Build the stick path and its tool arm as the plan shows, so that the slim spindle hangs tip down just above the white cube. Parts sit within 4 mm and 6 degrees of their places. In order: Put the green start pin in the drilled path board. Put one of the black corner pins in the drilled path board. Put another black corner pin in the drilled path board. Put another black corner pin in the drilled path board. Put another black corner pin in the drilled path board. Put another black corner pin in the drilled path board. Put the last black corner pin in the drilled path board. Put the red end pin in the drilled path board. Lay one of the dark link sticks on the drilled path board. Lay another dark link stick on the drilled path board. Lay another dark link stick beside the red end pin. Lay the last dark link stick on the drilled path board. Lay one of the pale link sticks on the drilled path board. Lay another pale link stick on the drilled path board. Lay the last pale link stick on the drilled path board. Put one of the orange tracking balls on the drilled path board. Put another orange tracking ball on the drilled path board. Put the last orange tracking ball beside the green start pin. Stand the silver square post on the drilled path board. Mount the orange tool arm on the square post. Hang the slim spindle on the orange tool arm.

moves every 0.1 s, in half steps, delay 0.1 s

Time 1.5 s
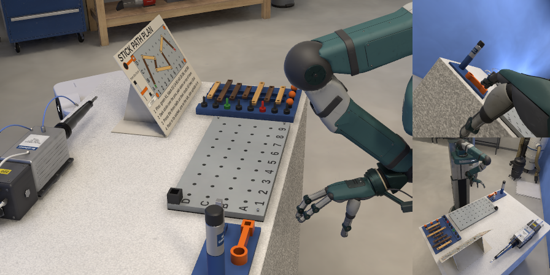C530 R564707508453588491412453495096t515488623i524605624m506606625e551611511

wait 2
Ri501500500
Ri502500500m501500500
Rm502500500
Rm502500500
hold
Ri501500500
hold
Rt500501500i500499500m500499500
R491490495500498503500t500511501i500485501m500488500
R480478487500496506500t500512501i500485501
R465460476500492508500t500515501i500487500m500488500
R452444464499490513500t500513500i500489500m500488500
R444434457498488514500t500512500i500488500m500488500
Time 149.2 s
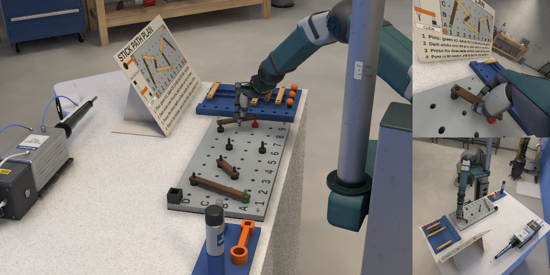C530 R521706642475597496479498598005t515532624i515560625m507545563e580604556

hold
hold
R500508500
R500516500
R500520500
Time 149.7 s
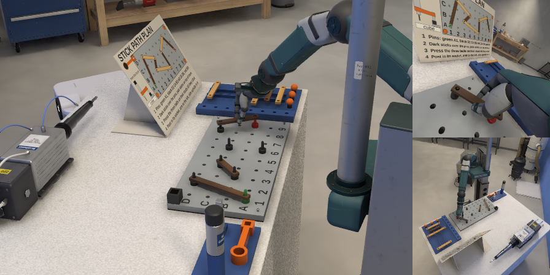C530 R521706642475597496479498598005t515532624i515560625m507545563e580604556

R500520500t501507498i501493498
Rt500502499i500498499
Rt500499500i500501500
R501500499t500497500i500503500
Rt500495500i500505500
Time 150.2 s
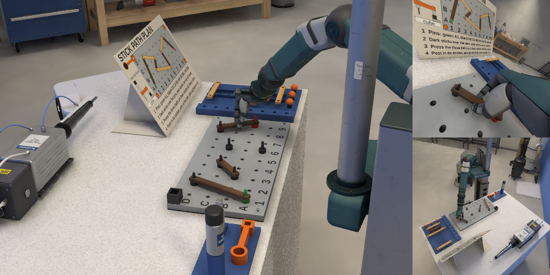C530 R521710642475597496479498598007t515531624i515561625m507545563e579607557

Rt500494500i499506500m500501503
Rt500497500m500499504
Ri500502500m499499508
R501496501t501501500i501498499m499499509
R501484501t501505500i501494499m500500506
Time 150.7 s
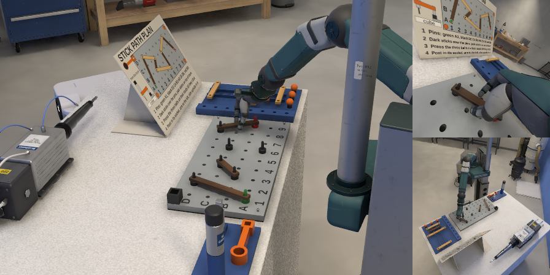C530 R521711642475597496479498598015t515526624i515568626m507544566e579607557

R500470500t500502500i500498500m500500504
R501458499t500502500i500498500m500500501
R501452499t500499500i500502500m500500501
R500456500i499500500
R500468500500500500500
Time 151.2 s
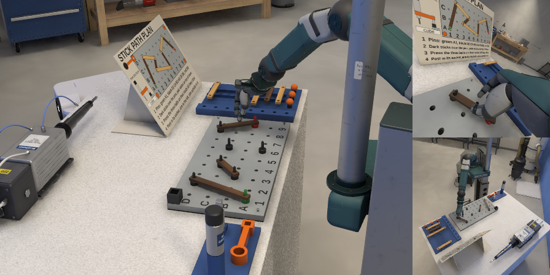C530 R521702642474597497479498598010t515529624i516565625m506543574e581601555

R500482500
R500494500
hold
hold
B502500501
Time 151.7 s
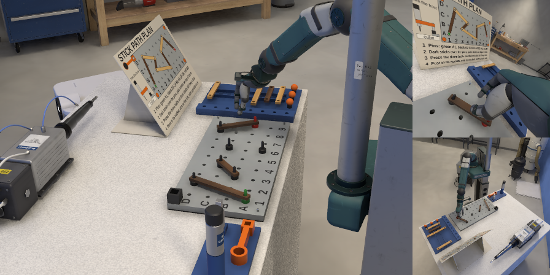C530 R521698642474597497479498598011t515528624i515565625m507543574e581599554

B510500504
B521500508
B532500512
B541501515
B550501518
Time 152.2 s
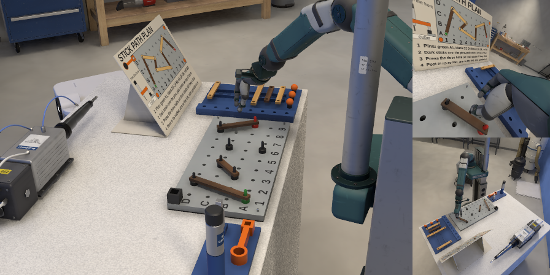C530 R521698649475597496476498597011t515528624i515565625m507543574e583599560

B558501520
B564501522
R500502503 B567501524
B569502525
B569502525
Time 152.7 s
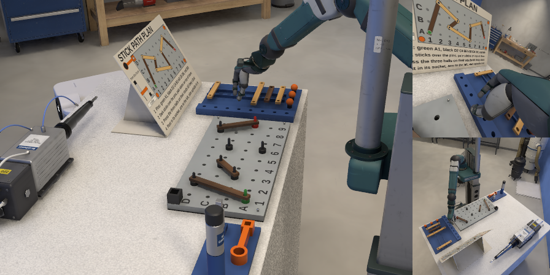C530 R521698670475597494469498595011t515528624i515565625m507543574e589599585

B568502523
B564501521
R500498497 B559501520
B551501518
R500498497 B543501516
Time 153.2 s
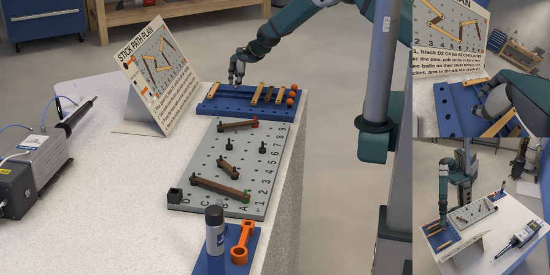C530 R519698692475597492461498592011t515528624i515565625m507543574e594599614

B533501511
B522500507
B511500502
hold
hold
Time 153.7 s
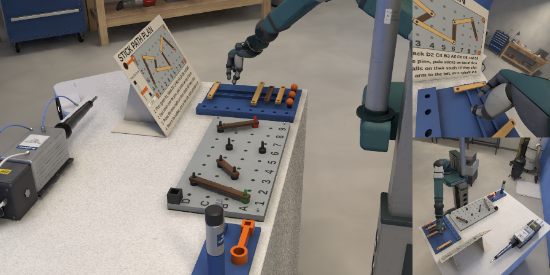C530 R518698701476597491458498591011t515528624i515565625m507543574e596599627

hold
R501500501
hold
hold
R508500500506494497500
R516500501510488493500
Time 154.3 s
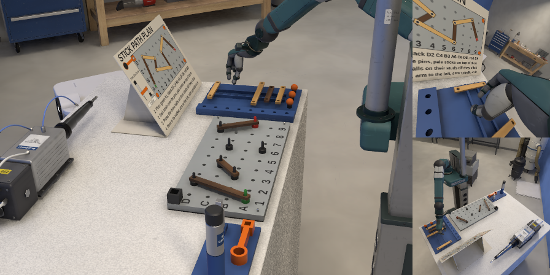C530 R518698700476597491458498591011t515528624i515565625m507543574e596599627

R524498500514482488500
R530498500518478487500
R534500499521474484500
R535500500522472482500
R535500500522472482500
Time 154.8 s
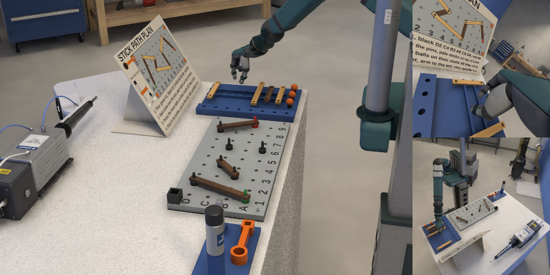C530 R524698701486599501443491582011t515528624i515565625m507543574e598595627

R535498500522474482500
R535500500522474482500
R535500500522474482500
R535500500522474479500
R538502500522474479500
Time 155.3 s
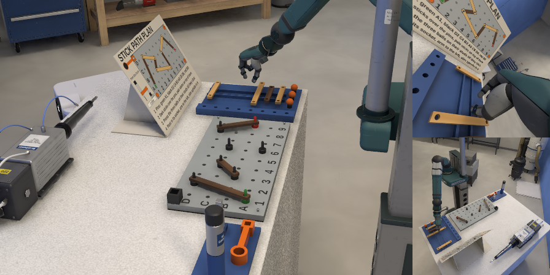C530 R533698701499598518425487565011t515528624i515565625m507543574e601590626

R538502500523474481500
R538502500523476481500
R537504498522476479500
R535504500522476479500
R534512501520478481500
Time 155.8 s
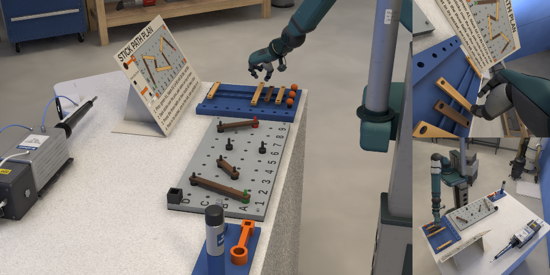C530 R543698702509592539410491543011t515528624i515565625m507543574e604586626

R531520502518482484500
R524530500512486487500
R514534499507492493500
R506530500503496497500
R503520500
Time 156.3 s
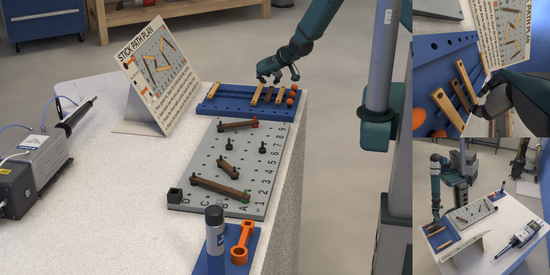C530 R551703702515582555404499526011t515528624i515565625m507543574e605588627

R501512501500500500500
R500506500
hold
hold
hold
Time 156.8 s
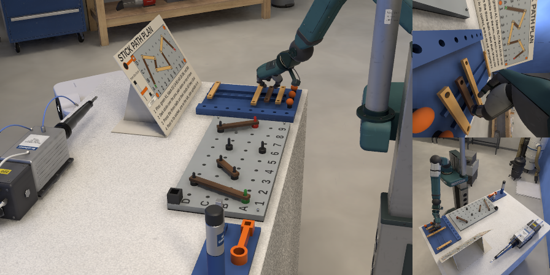C530 R551707703515582555403500526011t515528624i515565625m507543574e604590628

hold
hold
R501500501
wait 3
R500512497
R496524496
R496530496
R499526499
R501518499
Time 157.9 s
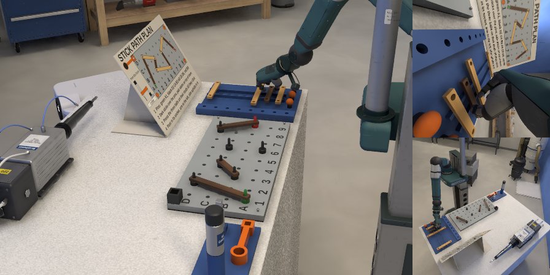C530 R551711702515582555403500526011t515528624i515565625m507543574e603593630

R500508500
hold
hold
Rt500504500i501496500
hold
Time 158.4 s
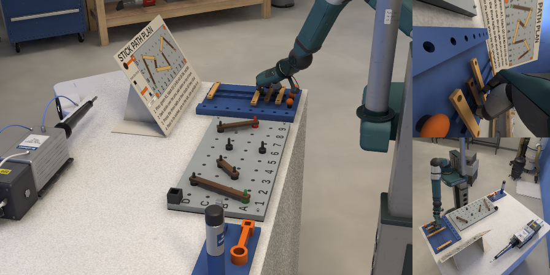C530 R551714702514582555403500526011t515528624i515565625m507543574e602595630

Ri501496500
Rt500503500i500496500
Rt500501499i500498499
Rt500505498i500494498m500500498
Rt501509497i501491497m500500497
Rt501510498m500500497
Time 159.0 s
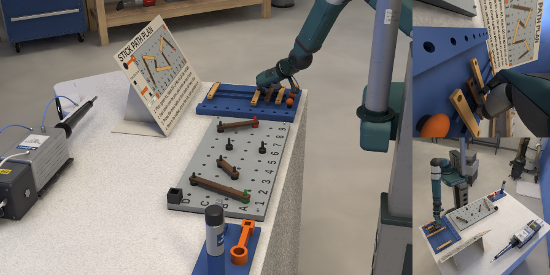C530 R551714702514582555403500526006t515531624i516561625m507544574e602595630

Rm500500497
Rm500500497
Rm500500497
Rm500500497
hold
R500496500m500500497
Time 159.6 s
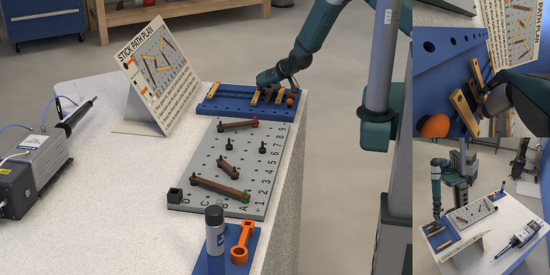C530 R551714702515582555403500526005t515532624i516561625m507544568e602595630

R500478500
R498456496m500500497
R489434485500496500500
R477426468500492500500
R461442445500488500500m500501498
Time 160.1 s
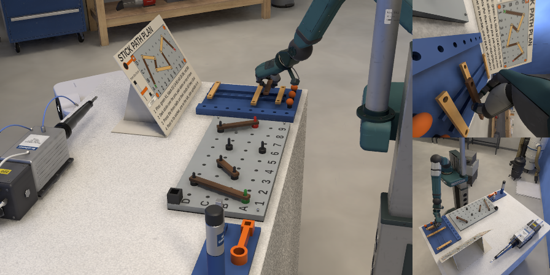C530 R549704700514582556403500524005t515532624i516561625m507544564e603589627

R447468424500484500500
R439488416500482500500
R434496412500480500500
R435500411499480499500
R434500409500480500500
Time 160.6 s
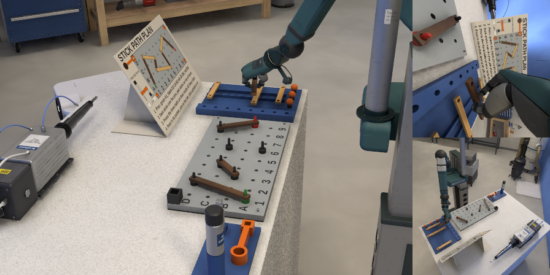C530 R534697680505582557400500509005t515532624i516561625m507545563e600581617

R434500409500480500500
R433500408499480501500
R434500406499480501500
R435500408500480500500
R434500409500480500500
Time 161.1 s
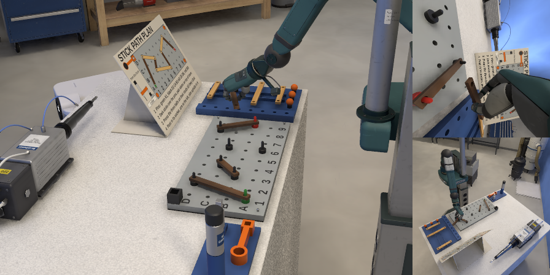C530 R517697657494582557400500490005t515532624i516561625m507545562e593581607

R433498408500480500500
R434500406500480500500
R434500406500480500500
R435500408499482501500
R435498408499482501500
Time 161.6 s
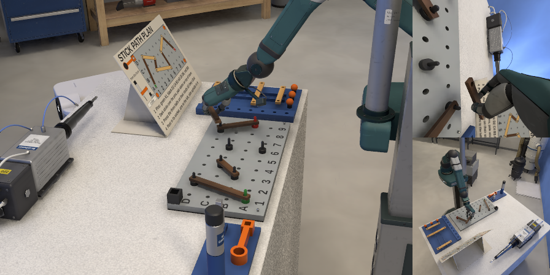C530 R500697634485582556404500473005t515532624i516561625m507545562e586582597

R435500408500482500500
R435500408500482500500
R438500413500484500500
R446500423500486500500
R458500439500490500500
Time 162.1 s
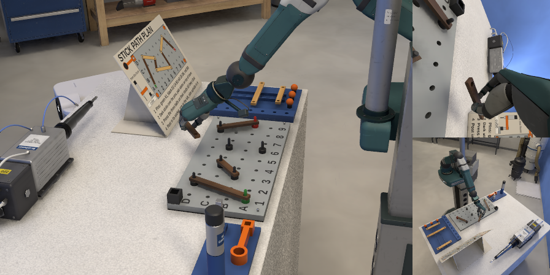C530 R484697613477582553409500459005t515532624i516561625m507545562e579587587

R471498457499492501500
R486498474
hold
R500500497
hold
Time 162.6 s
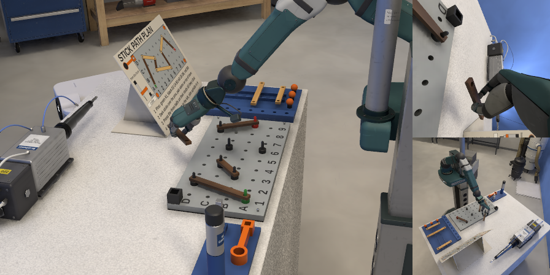C530 R478697604474582551411500454005t515532624i516561625m507545562e577589583

Rt500508497
B504500500
B510500501
B518500502
B526500503
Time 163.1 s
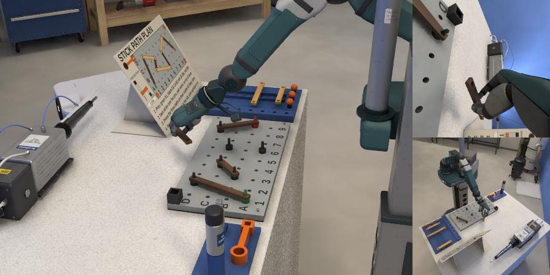C530 R478697606474582551411500454005t515532623i516561625m507545562e577589584

B533500504
B540500505
B546500506
B552500506
B558500507
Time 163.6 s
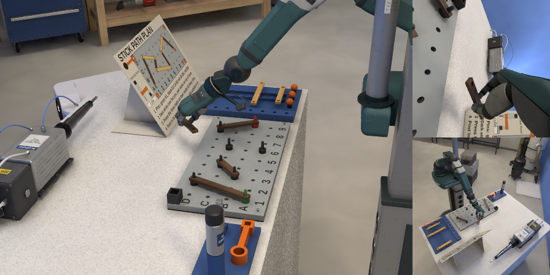C530 R482697623473582550412500453005t515532623i516561625m507545562e581589601

B562501507
B567501508
B570500507
B572500506
B573501509
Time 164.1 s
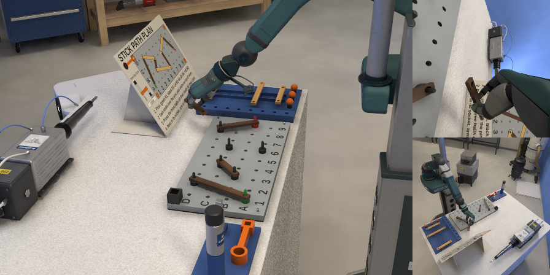C530 R489697652472582550413500450005t515532623i516561625m507545562e588589632

B574501510
B575501508
B574500506
B572500507
B570500508
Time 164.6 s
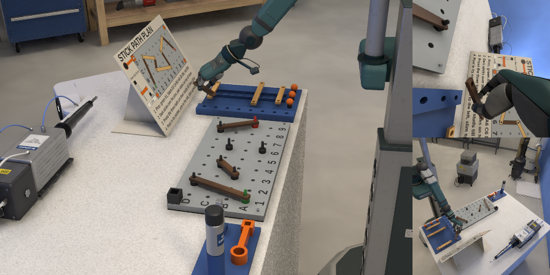C530 R495697686470582549415500448005t515532623i516561625m507545562e595589668

B567501509
B563501507
B558500506
B553500504
B548500506
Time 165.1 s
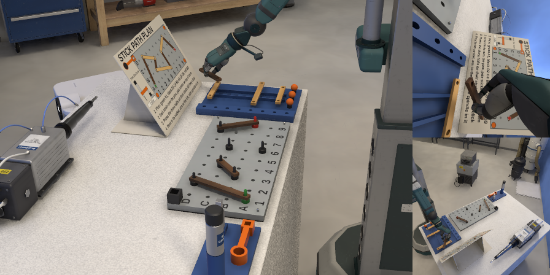C530 R500697711469582548416500446005t515532623i516561625m507545562e600589700

B542500505
B534500504
B527500503
B520500502
B512500502
